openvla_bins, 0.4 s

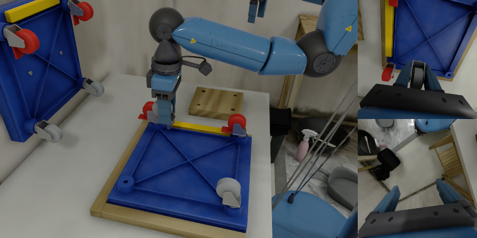R 332 -438 1261, -2 82 57, -56 46 -69, 94. L -30 -11 743, -2 82 58, -22 56 -80, 35. Base. Camera 580, 2 -82 -57

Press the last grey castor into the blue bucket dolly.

128 128 128 128 128 128 255 86 162 79 128 128 128 71 128 128 128
